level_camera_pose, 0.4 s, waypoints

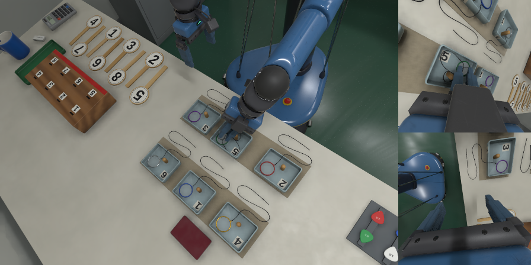R -115 565 526, 1 100 -6, -62 -4 -79, 94. L -60 668 295, -55 82 -16, -79 -46 40, 12. Camera 699, -19 89 41, 98 20 0
R471641381501600494438496421094 L485667324445582484421454540012

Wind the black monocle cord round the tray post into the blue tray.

L485665324445582484421454540012
